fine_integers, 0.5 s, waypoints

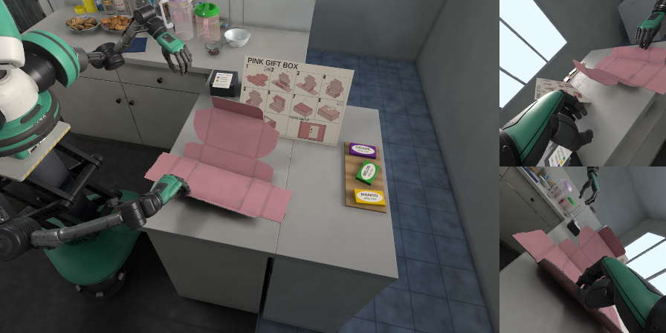R 601 -65 864, 25 40 -88, 3 91 42, 0, tips 17 40 124, 22 53 126, 4 51 124, -12 43 119, -28 50 109. L 457 380 1023, 16 -6 -99, -92 34 -17, 29, tips 15 -25 124, 21 -69 125, 4 -70 126, -13 -70 122, -28 -72 109. Base. Camera 933 -572 1672, -12 63 -76, 98 21 2
60103,-6466,86404,1159,28336,6242,0,1743,4039,12380,2220,5330,12572,372,5146,12418,-1154,4274,11860,-2800,4967,10925,45668,38004,102283,-17340,24894,-2116,2933,1522,-2494,12406,2078,-6894,12503,390,-6959,12568,-1276,-6964,12183,-2777,-7211,10936,0,0,0

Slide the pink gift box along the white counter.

60046,1907,86364,271,30334,6524,0,1814,6955,10872,1919,3367,11661,438,4495,12059,-1303,5024,12301,-2792,4964,10926,45707,38024,102259,-17343,24901,-2128,2983,1533,-2460,12413,2075,-6942,12491,392,-6979,12574,-1279,-6957,12186,-2758,-7253,10931,-6,-5,0
